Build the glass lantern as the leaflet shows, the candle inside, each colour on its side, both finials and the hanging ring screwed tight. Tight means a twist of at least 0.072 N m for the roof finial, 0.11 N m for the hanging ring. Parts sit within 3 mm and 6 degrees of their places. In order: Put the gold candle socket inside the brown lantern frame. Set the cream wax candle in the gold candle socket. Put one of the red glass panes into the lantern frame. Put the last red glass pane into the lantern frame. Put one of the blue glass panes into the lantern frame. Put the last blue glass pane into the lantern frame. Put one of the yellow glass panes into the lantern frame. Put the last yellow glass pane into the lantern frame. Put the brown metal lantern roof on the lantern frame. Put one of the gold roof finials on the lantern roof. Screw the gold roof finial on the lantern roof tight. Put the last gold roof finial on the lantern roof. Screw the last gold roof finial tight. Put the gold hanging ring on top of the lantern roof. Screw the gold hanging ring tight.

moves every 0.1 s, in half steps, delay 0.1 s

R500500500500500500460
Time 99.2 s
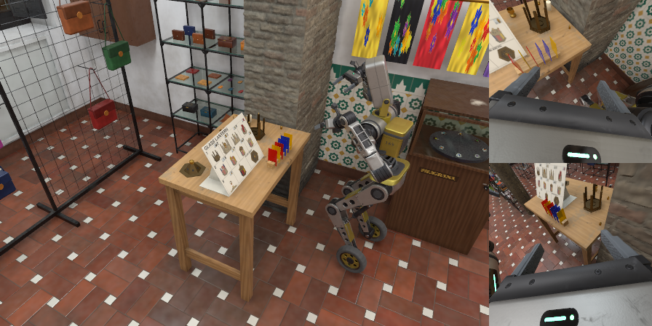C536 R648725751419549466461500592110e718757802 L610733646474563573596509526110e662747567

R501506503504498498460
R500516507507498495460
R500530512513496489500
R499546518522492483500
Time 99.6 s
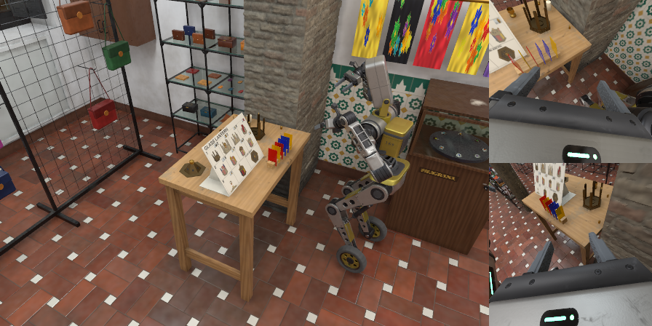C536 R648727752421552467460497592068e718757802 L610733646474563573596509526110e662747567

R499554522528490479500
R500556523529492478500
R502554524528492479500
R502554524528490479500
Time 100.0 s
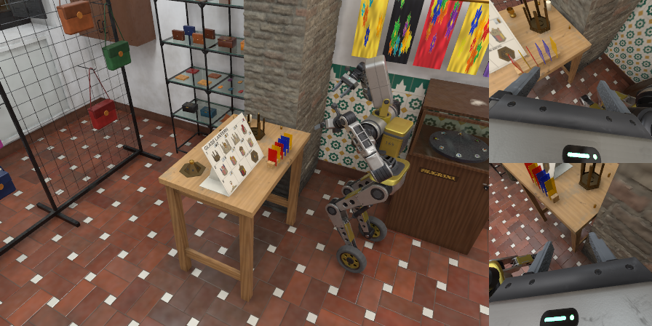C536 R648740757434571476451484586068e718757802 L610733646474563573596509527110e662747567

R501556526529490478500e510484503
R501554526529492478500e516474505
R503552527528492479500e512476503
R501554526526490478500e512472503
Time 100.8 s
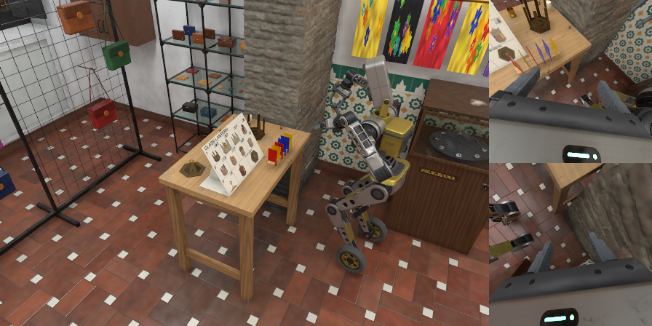C536 R648763769462593504433470568068e721748803 L610733646474563573596509527110e661747567

R501538519521492484500e491492499
R501526514513494489500e494492499
R500512507507498495500e498490499
hold
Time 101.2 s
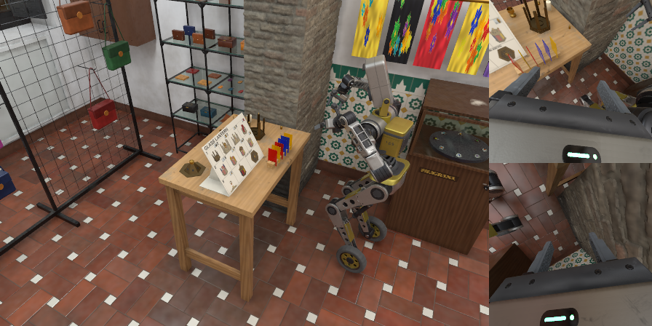C536 R648770772471595515427468560068e719746802 L610733647474563573596508526110e662747567

hold
R500500500500500500500
hold
R500496500 L500496500
R500484500e500484500 L500484500e500484500
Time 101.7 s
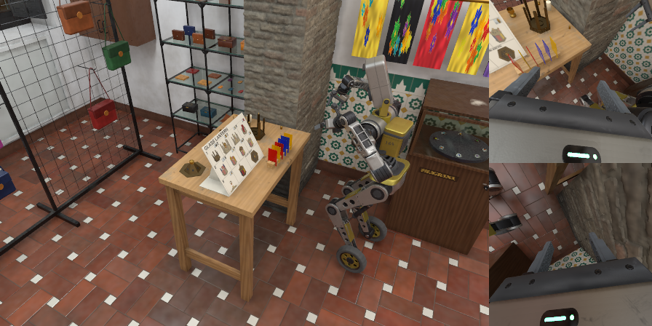C536 R648770772472595516427468560068e719745802 L610733646474563573596509526110e661746567

R500468500e500468500 L500470500e500468500
R500456500e500456500 L500458500e500456500
R500450500e498450499 L500448500e497450501
R500450500e498454499 L500450500e496454500
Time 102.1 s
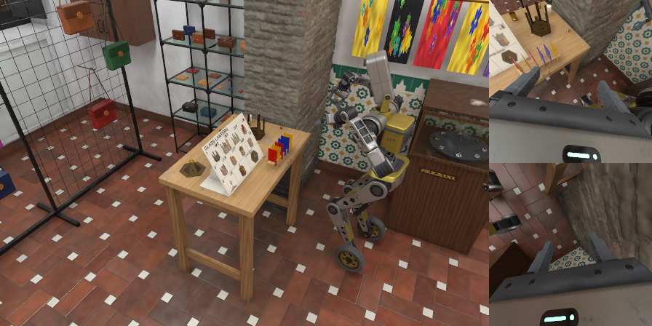C536 R648762772471595516427468560068e719739802 L610725646474563573596509526110e661740567

R500458500e498462499 L500458500e496460500
R500462500e498464499 L500462500e498464499
R500460500e500460500 L500460500e500462500
R500466500e500464500 L500466500e502464501
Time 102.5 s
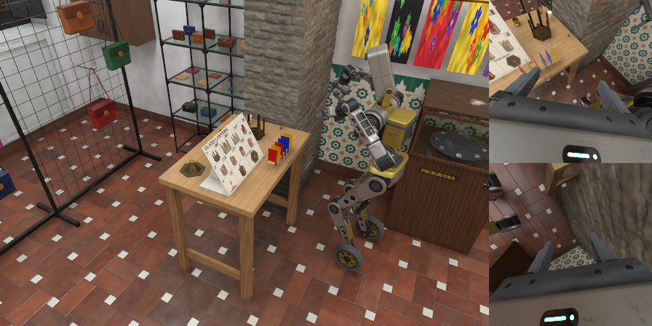C536 R648753772471595516427468560068e719729802 L610716647474563573596509526110e661731567

R500468500e500466500 L500466500e500466500
R500462500e500462500 L500462500e500462500
R500464500e500460500 L500464500e504462500
R500476500e502468501 L500476500e509470501
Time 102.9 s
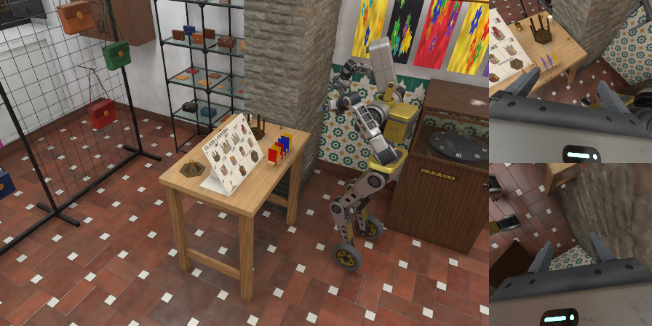C536 R648744772471595516427468560068e719721802 L610707647474563573596509526110e661723567

hold
hold
hold
hold
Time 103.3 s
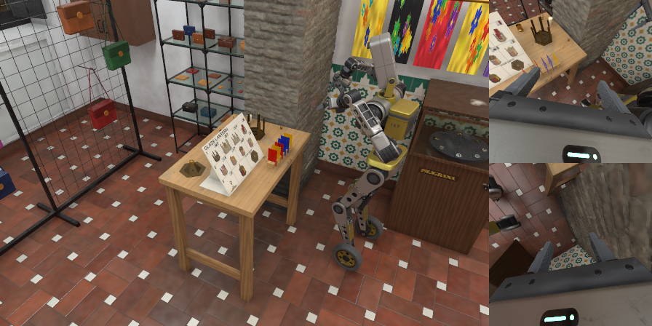C536 R648743772472595516427468560068e719717802 L610706647474563573596509527110e662719567

hold
hold
B500500504
B500500510
B500500517
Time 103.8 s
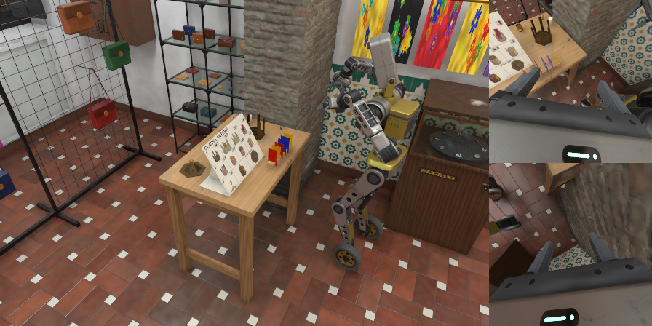C536 R648743772471595515427468560068e719717802 L610705646474563573596509527110e662719567

B500500524
B500500531
L501500498 B500500537
R498500499 B500500543
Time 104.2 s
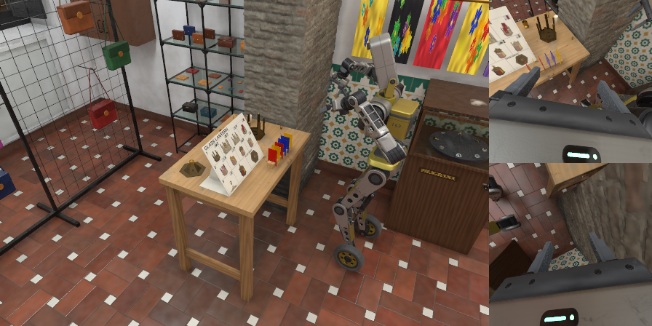C536 R641743768470595513422468554068e710717803 L613705640469563571594509534110e670719565

B500500548
B500500553
B500500559
B500500564
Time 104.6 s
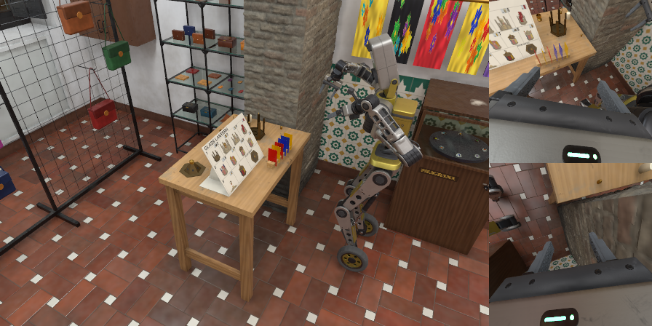C536 R629743758469595509415468543068e691717803 L619705627459563566588509547110e687719561

B500500568
L501500498 B500500571
B500500574
B500500577
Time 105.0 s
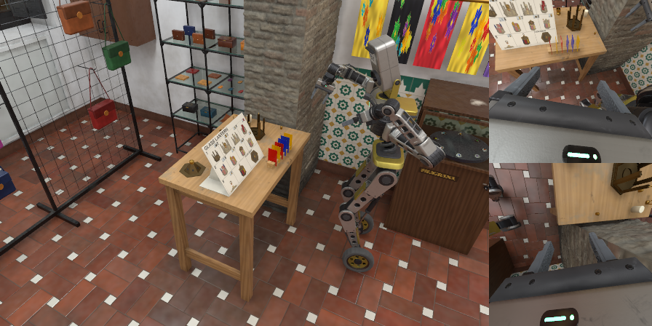C536 R612743738468595501408468521068e658717795 L634705608444563554574509566110e718719561

B500500579
B500500581
R501498498 B500500582
B500500583
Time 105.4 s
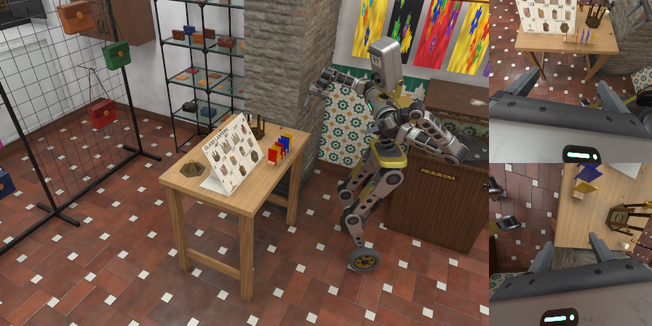C536 R600743714468595493405468498068e630717780 L653705593433563539556509583110e747719568

R500500500 B500500583
B500500582
B500500581
B500500579
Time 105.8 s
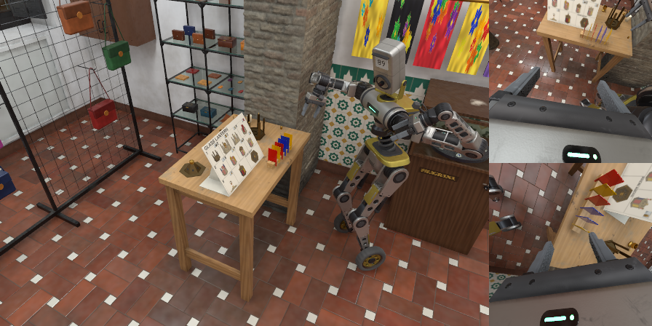C536 R594743686471595486409468474068e607717758 L676705583425563521533509594110e773719583

B500500577
B500500574
B500500571
B500500567
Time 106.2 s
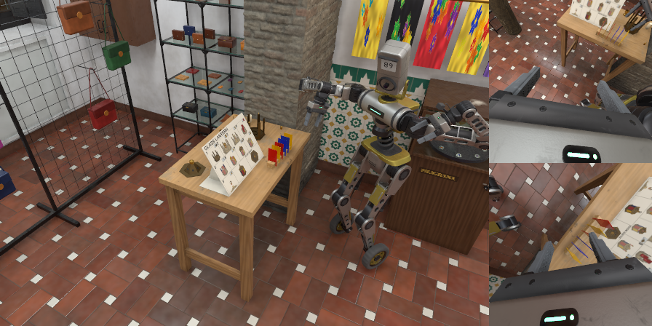C536 R595743660475595479417468453068e591717734 L699705579422563502510509599110e793719601

B500500563
B500500558
B500500553
L498500499 B500500547
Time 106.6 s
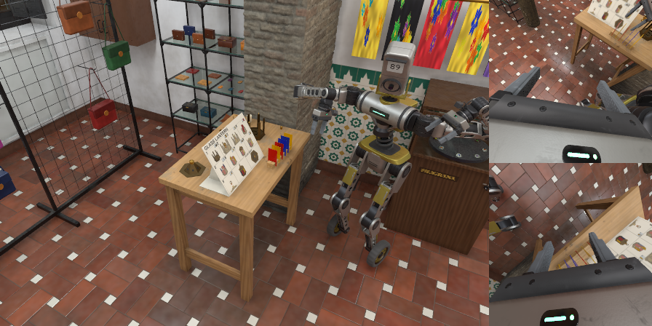C536 R600743640480595475428468439068e582717713 L717705580423563488491509599110e805719619

B500500542
B500500536
R499500502 B500500529
B500500522
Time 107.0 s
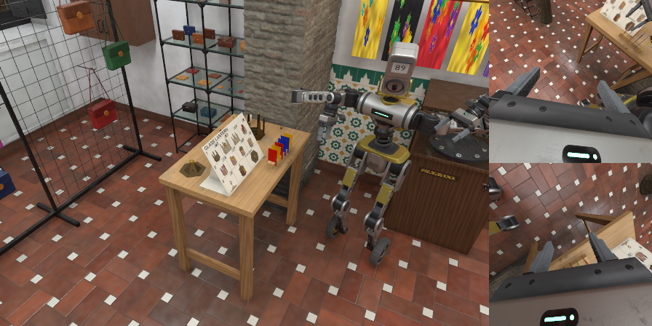C536 R605743628483595473436468430068e579717699 L729706583425563478479509597110e811719631

B500500516
R499500502 L497500501 B500500510
B501500503
B506500495
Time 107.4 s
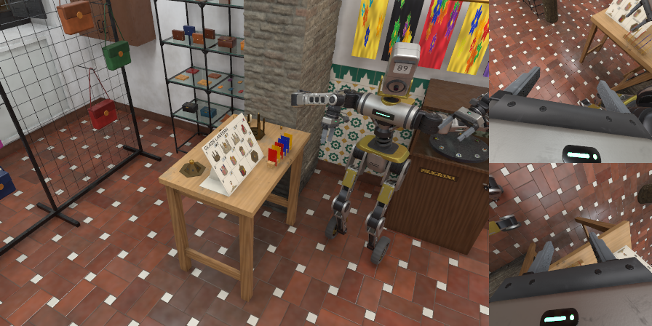C536 R607742624484595472439468428068e578717695 L733706584426563475475509596110e812719634

B514500488
B523500481
B532499474
B540499467
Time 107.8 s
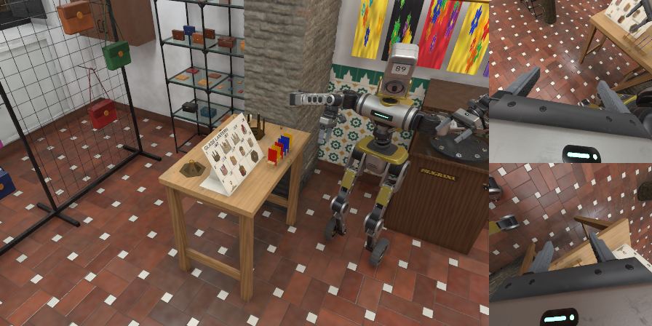C536 R600742623483595472436468430068e573717695 L724705577425563478479509597110e804719621

L497500498 B547498462
B553498457
B558498452
B562497449
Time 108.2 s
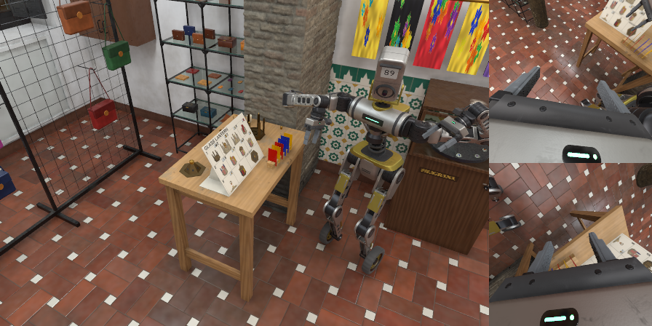C536 R580742620479595475428468439068e561717695 L696705559423563488491509599110e780719591

R499500502 B565496447
B568496445
B568497443
L498500499 B567497444
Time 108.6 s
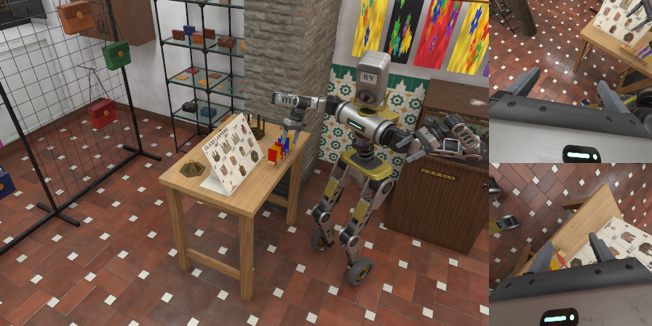C536 R551742621476595479418468452068e545717698 L656705541422563501508509599110e743719558

B566497446
B564497448
B559497451
B554497455
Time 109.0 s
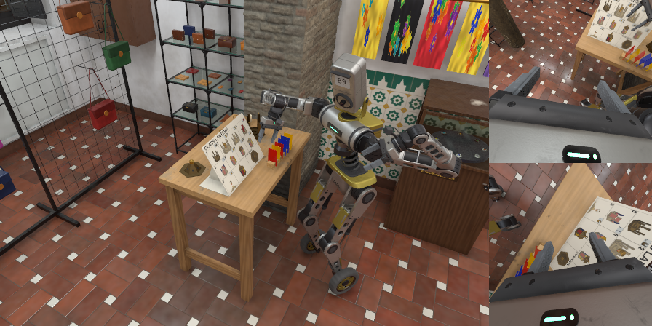C536 R523743626472595483412468466068e531717703 L613706530424563514525508597110e703719533

B548498460
B542499465
B535499472
B526499478
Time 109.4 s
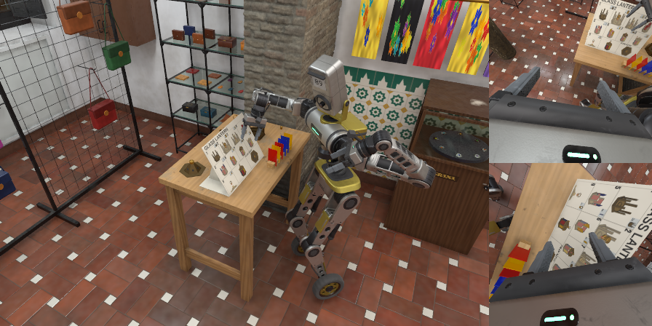C536 R504743633471595486408468477068e522717708 L582706527426563523536508593110e674719520

L503498502 B517500485
R503498499 L506498501 B509500493
L505500499
R501500498
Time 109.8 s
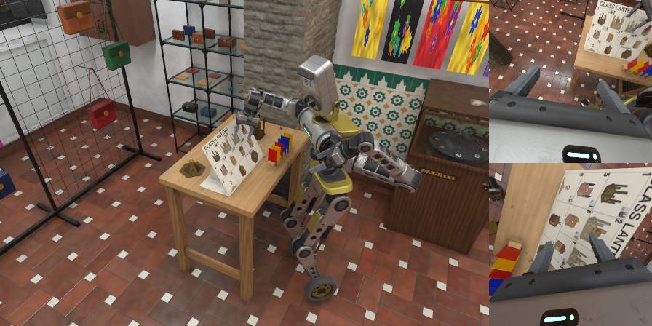C536 R498742635470595487407468480068e519717709 L573705527427563525539508592110e667719518

hold
hold
hold
hold
R500498500
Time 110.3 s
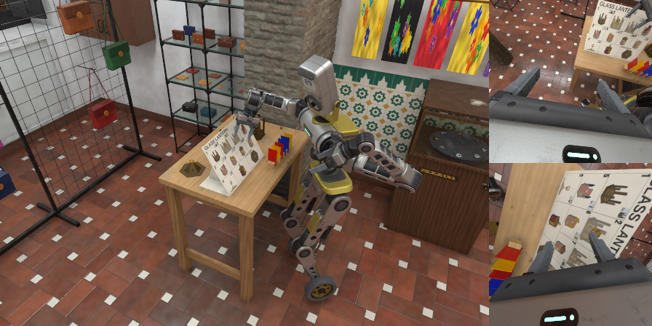C536 R499743635470595487407468480068e519717709 L573705527427563525539509592110e667719518

R500488500500502500500
R500474500501506498500e499474497
R499458506501510498500e504454500
R496446514500514496500e511442504
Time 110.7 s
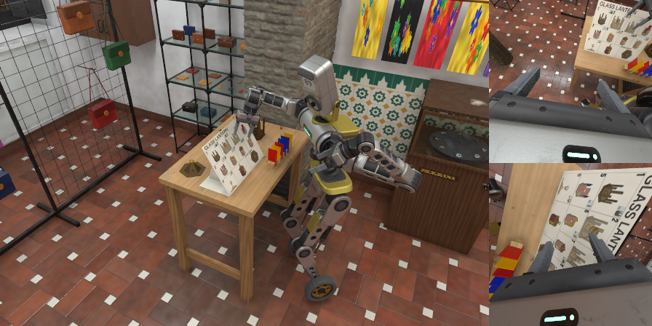C536 R498737635470595489406469484068e519712708 L573705526427563525539509592110e667719518

R491450532500516496500e522444517
R484462551500518496500e529466530
R477476572500520496500e533490542
R471486590500520496500
